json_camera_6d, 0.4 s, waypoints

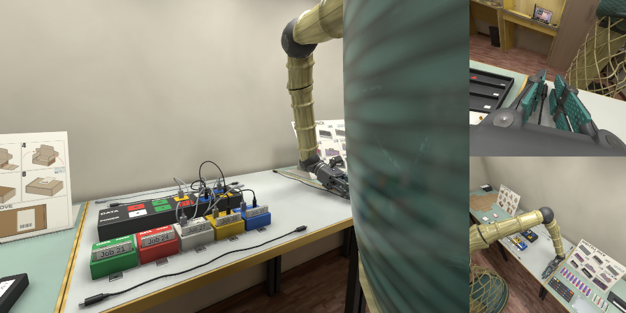R 425 130 768, 45 46 -76, -88 10 -46, 19. Base. Camera 1096, -2 -98 -20
{"arm": {"position": [0.425, 0.130, 0.768], "rotation": [0.132, -0.882, -0.452, -0.882, 0.103, -0.459], "gripper": 0.019}, "base": [0.000, 0.000, 0.000]}

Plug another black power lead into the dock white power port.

{"arm": {"position": [0.426, 0.135, 0.765], "rotation": [0.132, -0.882, -0.453, -0.883, 0.104, -0.458], "gripper": 0.019}, "base": [0.000, 0.000, -0.001]}
